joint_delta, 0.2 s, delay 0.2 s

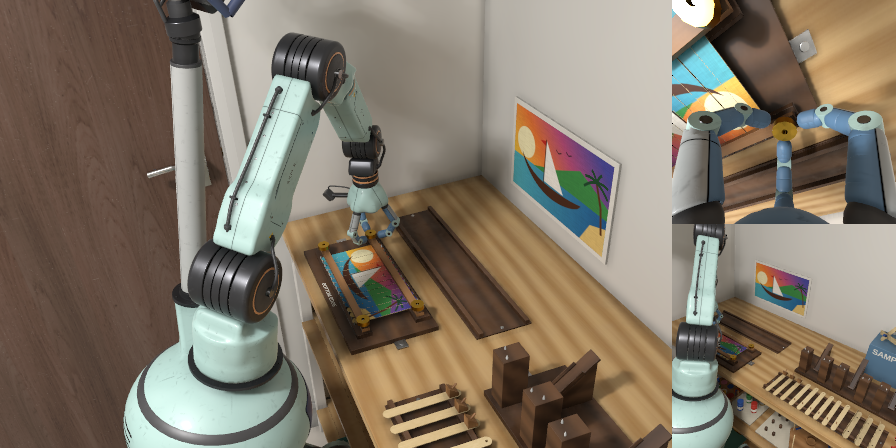R joints -47 30 107 -13 37 25, 302 357 814, 1 0 -100, 85 53 1, 33, tips 0 -25 133, 21 12 132, -21 13 132. Torso joints 201. Base. Camera -62 -901 1691, 19 82 -54, 95 -28 -10

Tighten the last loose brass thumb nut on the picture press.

R500500501499499001499t500500500i500499500m500500500
